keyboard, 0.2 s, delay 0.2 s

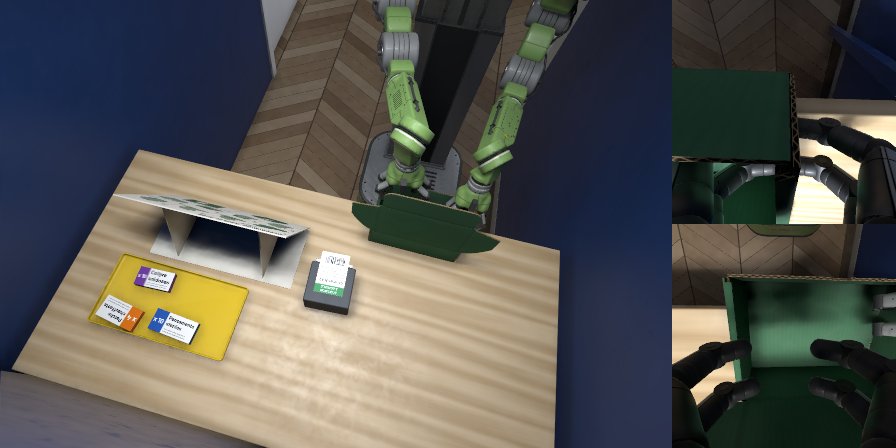R 196 970 551, 7 100 -4, 97 -8 -21, 48, tips 19 -34 135, 18 29 132, -18 29 131, -18 -30 131. L 380 1078 515, -10 94 -31, 96 1 -26, 5, tips 19 11 128, 18 -10 127, -18 -10 128, -18 11 128. Base. Camera 1101, 2 90 43, 100 -2 0

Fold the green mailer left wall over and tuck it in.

R> d46 r2 s25 k3 q4 l11 x25 thumb 0 5 -1 index 0 -5 -3 middle 0 -5 -3 ring 0 5 -2 L> x5
